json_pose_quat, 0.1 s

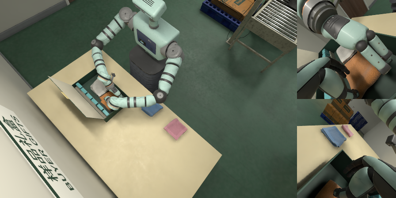R 481 86 78, 0 3 -100, -1 100 3, 40, tips 13 13 105, 18 65 106, 3 65 105. L 559 87 78, 0 3 -100, 0 100 3, 40, tips 12 -13 105, 17 -66 105, 3 -66 105. Base. Camera 771 563 1257, -34 -23 -91, -69 72 7
{"right": {"position": [0.481, 0.086, 0.078], "rotation": [0.001, -0.004, 1.000, 0.015], "gripper": 0.040, "thumb": [0.013, 0.013, 0.105], "index": [0.018, 0.065, 0.106], "middle": [0.003, 0.065, 0.105]}, "left": {"position": [0.559, 0.087, 0.078], "rotation": [0.000, -0.002, 1.000, 0.015], "gripper": 0.040, "thumb": [0.012, -0.013, 0.105], "index": [0.017, -0.066, 0.105], "middle": [0.003, -0.066, 0.105]}, "base": [0.000, 0.000, 0.000]}

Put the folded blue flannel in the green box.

{"right": {"thumb": [0.013, 0.013, 0.104], "index": [0.018, 0.066, 0.105]}, "left": {"position": [0.559, 0.086, 0.078], "middle": [0.004, -0.066, 0.105]}}
